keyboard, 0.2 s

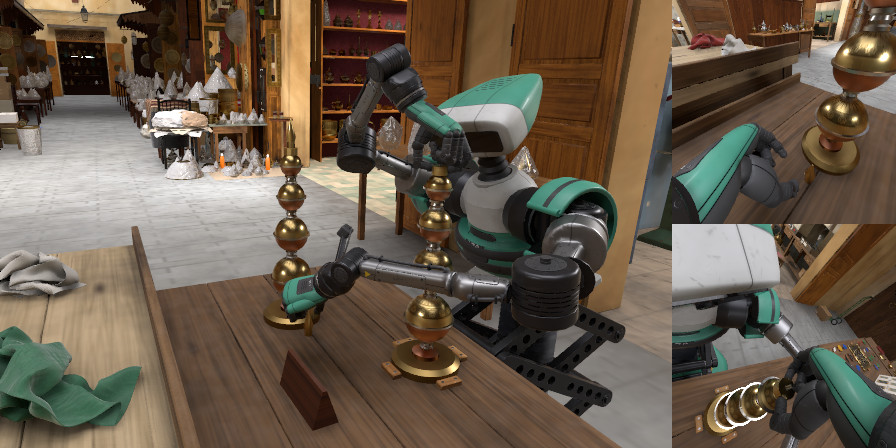R 195 175 924, -1 100 0, 92 1 -39, 14, tips 17 27 107, 18 67 108, 7 44 74, -10 40 66, -22 39 60. L -58 488 992, 6 82 57, 100 0 -9, 21, tips 15 -21 125, 15 -72 125, 6 -43 74, -10 -40 66, -21 -39 60. Base. Camera 578, 1 29 96, 100 -2 0

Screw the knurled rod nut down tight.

R> w1 e13 x2 thumb 0 4 -1 index 0 1 -1 middle 0 0 -3 ring 0 0 -3 little 1 1 -2
